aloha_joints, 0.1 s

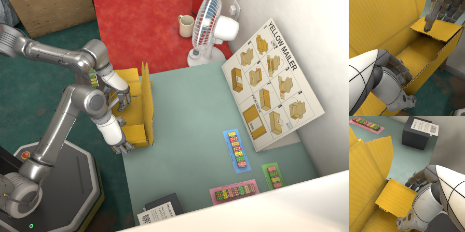R joints 9 7 -43 107 -14 -110 140, 495 -108 863, 34 32 -88, -1 -94 -35, 76, tips 12 12 133, 25 104 135, 6 103 135, -11 99 131. L joints 7 15 -34 105 30 -70 13, 474 54 803, -30 -20 -93, -83 54 15, 35, tips 14 -22 134, 25 -75 136, 6 -73 133, -11 -67 129. Torso joints 864. Base. Camera 499 -553 1823, 17 43 -89, 96 -29 4
[0.130, 0.267, -0.599, 1.825, 0.520, -1.228, 0.232, 0.34, 0.014, -0.022, 0.134, 0.025, -0.075, 0.136, 0.006, -0.073, 0.133, -0.011, -0.067, 0.129, 0.153, 0.122, -0.746, 1.869, -0.240, -1.913, 2.445, 0.73, 0.012, 0.012, 0.133, 0.025, 0.104, 0.135, 0.006, 0.103, 0.135, -0.011, 0.099, 0.131, 0.864, 0.000, 0.000, 0.000]

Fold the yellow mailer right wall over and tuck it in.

[0.132, 0.266, -0.597, 1.800, 0.543, -1.230, 0.227, 0.35, 0.014, -0.024, 0.134, 0.025, -0.074, 0.136, 0.006, -0.077, 0.135, -0.011, -0.071, 0.131, 0.160, 0.116, -0.744, 1.855, -0.242, -1.930, 2.445, 0.58, 0.013, 0.027, 0.132, 0.025, 0.091, 0.136, 0.006, 0.095, 0.135, -0.011, 0.097, 0.131, 0.863, 0.000, 0.000, 0.000]
